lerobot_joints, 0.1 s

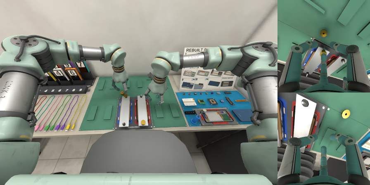R joints 101 28 -104 112 -112 94 -31, 443 -98 83, -1 0 -100, -10 -100 0, 38, tips 0 -27 146, 23 14 146, -23 13 146. L joints 104 23 -112 89 -102 88 9, 537 107 76, -1 0 -100, 88 -47 0, 38, tips 0 27 146, 24 -14 147, -23 -13 146. Torso joints 293. Base. Head 0 48. Camera 105 0 523, 67 0 -75, 0 -100 0
{"right_j1.pos": 101.4, "right_j2.pos": 28.3, "right_j3.pos": -103.8, "right_j4.pos": 111.8, "right_j5.pos": -111.7, "right_j6.pos": 94.2, "right_j7.pos": -31.1, "right_grip.pos": 27, "right_thumb_x.pos": 0.0, "right_thumb_y.pos": -27.0, "right_thumb_z.pos": 146.1, "right_index_x.pos": 23.5, "right_index_y.pos": 13.5, "right_index_z.pos": 146.5, "right_middle_x.pos": -23.3, "right_middle_y.pos": 13.4, "right_middle_z.pos": 146.0, "left_j1.pos": 103.7, "left_j2.pos": 22.6, "left_j3.pos": -112.2, "left_j4.pos": 89.1, "left_j5.pos": -102.2, "left_j6.pos": 87.7, "left_j7.pos": 8.5, "left_grip.pos": 27, "left_thumb_x.pos": 0.0, "left_thumb_y.pos": 27.2, "left_thumb_z.pos": 146.2, "left_index_x.pos": 23.5, "left_index_y.pos": -13.8, "left_index_z.pos": 146.5, "left_middle_x.pos": -23.1, "left_middle_y.pos": -13.1, "left_middle_z.pos": 146.5, "t1.pos": 292.8, "forward.pos": 0.0, "left.pos": 0.0, "turn_left.pos": 0.0, "pan.pos": 0.0, "tilt.pos": 48.0}

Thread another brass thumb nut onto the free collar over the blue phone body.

{"right_j1.pos": 103.6, "right_j2.pos": 29.6, "right_j3.pos": -108.7, "right_j4.pos": 102.5, "right_j5.pos": -107.4, "right_j6.pos": 90.2, "right_j7.pos": -73.8, "right_grip.pos": 27, "right_thumb_x.pos": 0.0, "right_thumb_y.pos": -26.9, "right_thumb_z.pos": 146.1, "right_index_x.pos": 23.4, "right_index_y.pos": 13.6, "right_index_z.pos": 146.4, "right_middle_x.pos": -23.6, "right_middle_y.pos": 13.5, "right_middle_z.pos": 146.1, "left_j1.pos": 102.0, "left_j2.pos": 23.1, "left_j3.pos": -110.6, "left_j4.pos": 86.6, "left_j5.pos": -104.3, "left_j6.pos": 89.1, "left_j7.pos": 39.0, "left_grip.pos": 26, "left_thumb_x.pos": 0.0, "left_thumb_y.pos": 27.2, "left_thumb_z.pos": 146.1, "left_index_x.pos": 23.3, "left_index_y.pos": -14.2, "left_index_z.pos": 146.8, "left_middle_x.pos": -23.0, "left_middle_y.pos": -12.8, "left_middle_z.pos": 146.8, "t1.pos": 292.8, "forward.pos": 0.0, "left.pos": 0.1, "turn_left.pos": 0.0, "pan.pos": 0.0, "tilt.pos": 48.0}
